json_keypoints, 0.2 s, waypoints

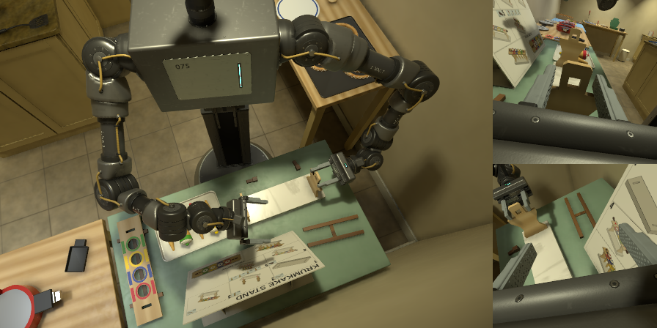R 472 114 239, 3 86 -50, 100 -4 0, 110. L 314 324 141, 26 -97 0, -97 -26 0, 50. Base. Camera 642 73 1149, -37 0 -93, 8 100 -3
{"right": {"points": [468.2, 10.5, 299.2, 407.4, 116.6, 238.8, 537.3, 111.4, 238.6]}, "left": {"points": [283.1, 439.8, 141.0, 279.8, 314.8, 141.5, 347.8, 332.9, 141.3]}, "base": [0.0, 0.0, 0.000]}

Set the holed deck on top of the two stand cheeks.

{"right": {"points": [468.4, 8.1, 299.4, 407.9, 113.8, 237.8, 537.8, 107.9, 237.4]}, "left": {"points": [282.3, 442.3, 141.5, 279.2, 317.3, 141.6, 347.2, 335.4, 141.0]}, "base": [0.4, 0.0, 0.000]}
